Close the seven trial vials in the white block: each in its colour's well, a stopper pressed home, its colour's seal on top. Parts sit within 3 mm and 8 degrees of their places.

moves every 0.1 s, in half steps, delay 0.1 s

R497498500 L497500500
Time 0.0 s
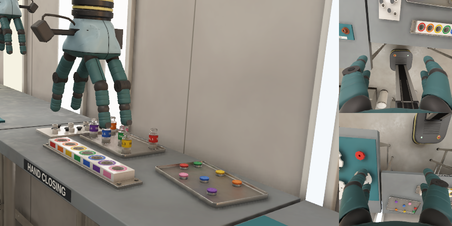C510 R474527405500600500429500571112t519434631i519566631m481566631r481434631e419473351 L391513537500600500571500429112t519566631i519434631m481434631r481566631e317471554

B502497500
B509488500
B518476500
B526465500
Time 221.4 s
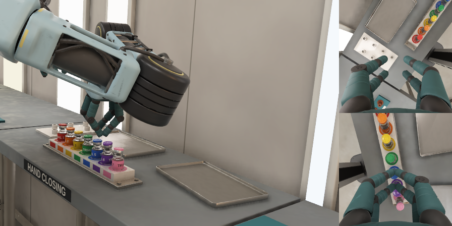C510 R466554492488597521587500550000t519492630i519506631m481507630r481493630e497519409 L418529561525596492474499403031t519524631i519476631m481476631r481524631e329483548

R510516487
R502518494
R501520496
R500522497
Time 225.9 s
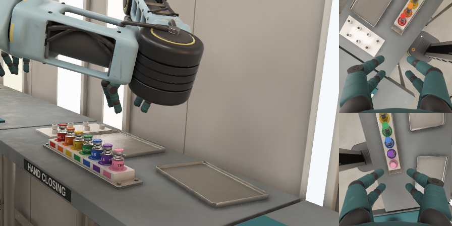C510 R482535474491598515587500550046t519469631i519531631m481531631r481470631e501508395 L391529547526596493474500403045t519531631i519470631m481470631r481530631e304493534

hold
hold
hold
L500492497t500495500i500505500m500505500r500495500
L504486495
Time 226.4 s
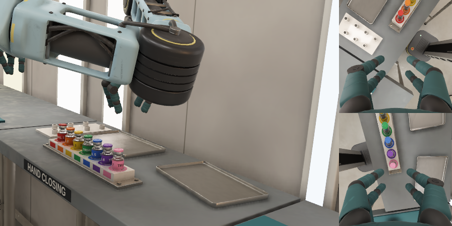C510 R482535474491598515587500550046t519469631i519531631m481531631r481470631e501508395 L390529546525597492474499403045t519531631i519470631m481470631r481530631e303493534

L525486486t500495500i500505500r500495500
L552490477t500495500i500505500m500505500r500495500
L586502464502500501500t500495500i500505500m500505500r500495500
L611514455t500495500i500505500r500495500
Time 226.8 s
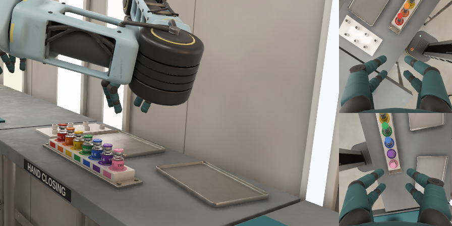C510 R482535474491598515587500550046t519469631i519531631m481531631r481470631e501508395 L394527544525597492474499403032t519524631i519475631m481475631r481524631e309490538

L623528449t500495500i500505500m500504500r500495500e609452561
L626540444t500495500i500505500m500504500r500495500
L622550446501500498500t500495500i500505500m500504500r500495500
L618560448t500495500i500505500m500504500r500495500
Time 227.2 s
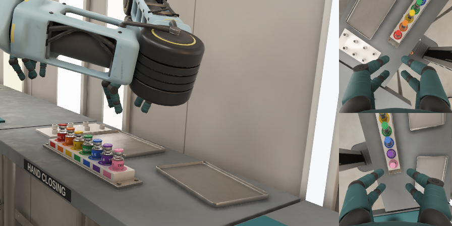C510 R482536474491598515587500550046t519469631i519531631m481531631r481470631e501508395 L413532537524597493474499403020t519518631i519481631m481480631r481519631e327483547

L611574451501500498500t500495500i500505500m500504500r500495500
L602582453t500495500i500505500m500504500r500495500
L579582464t500495500i500505500m500504500r500495500
L555574473t500495500i500505500m500504500r500495500
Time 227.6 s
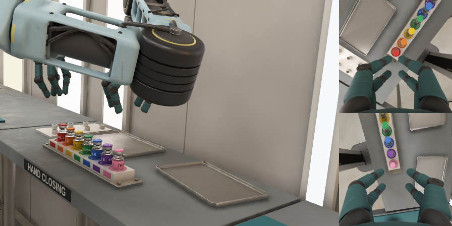C510 R482535474491598515587500550046t519469631i519531631m481531631r481470631e501508395 L431543530523597493474499403009t519512631i519487631m481485631r481513631e346483552

L532560484501500498500t500495500i500505500m500504500r500495500e548514503
L516548489t500495500i500505500m500504500r500495500e529510501
L506536495t500496500i500505500m500499500r500495500
L502526497t500498499i500503499m500502499r500497499
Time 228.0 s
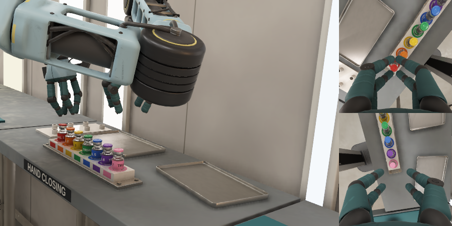C510 R482536474491598515587500550046t519469631i519531631m481531631r481470631e501508395 L437553527523597494474500403000t519506631i519492631m481489631r481508631e352485552

L498520499t500491496i500513494m500513495r500488494
L498520499t500496498i500506497m500506498r500496498
L498520499m500504499
L498520499
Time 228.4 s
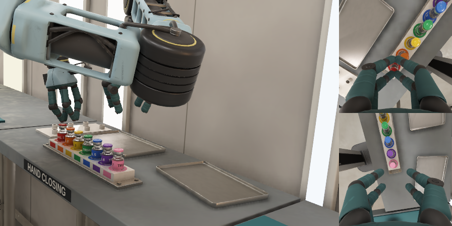C510 R482535474491598515587500550046t519469631i519531631m481531631r481470631e501508395 L437557527523597494474500403000t519505631i519493631m481492630r481504630e353486552

L498514499
Lt500497499i500505498m500503499
hold
hold
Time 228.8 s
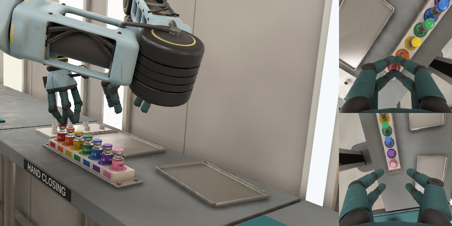C510 R482535474491598515587500550046t519469631i519531631m481531631r481470631e501508395 L437558527523597494474500403000t519505631i519493631m481492630r481504630e353486552

L497488500t500497499
L494462498t500498499i500504498m500502500r500498500
L478430479499500502500t500505500i500497500m500496501r500505501
L459406457501500506500t500517500i500485500m500486501r500517501
L439402438501500508500t500525500i500477500m500479501r500525501
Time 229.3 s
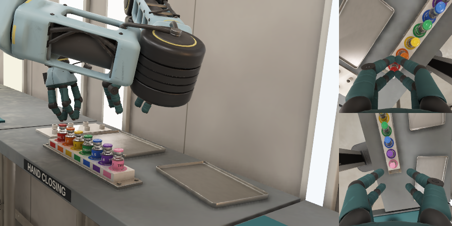C510 R482536474491598515587500550046t519469631i519531631m481531631r481470631e501508395 L436552526523597494474500403000t519508631i519491631m481490630r481507630e351483552

L431410429503500510500i500479500r500522500e472456491
L438428436503500510500i500487500
L450448450501500508500
L467470468i500499500r500502500
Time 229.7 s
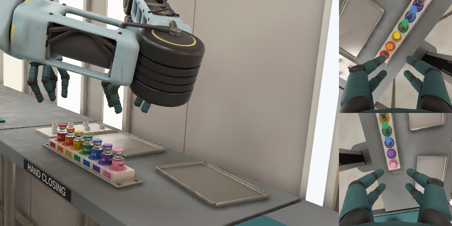C510 R482535474491598515587500550046t519469631i519531631m481531631r481470631e501508395 L426538516519598496474501403044t519531631i519470631m481471631r481530631e346477550

L482484484
hold
hold
hold
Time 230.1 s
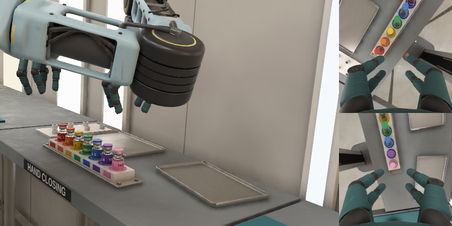C510 R482535474491598515587500550046t519469631i519531631m481531631r481470631e501508395 L423535513517598495474500403045t519531631i519469631m481470631r481531631e346476550

hold
hold
hold
hold
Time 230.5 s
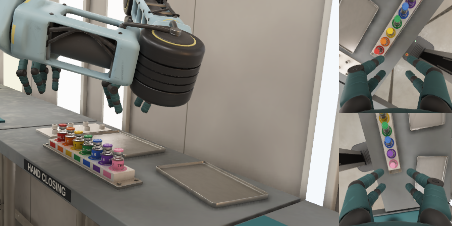C510 R482535474491598515587500550046t519469631i519531631m481531631r481470631e501508395 L423535513517598495474500403045t519531631i519469631m481470631r481531631e346476550

hold
hold
hold
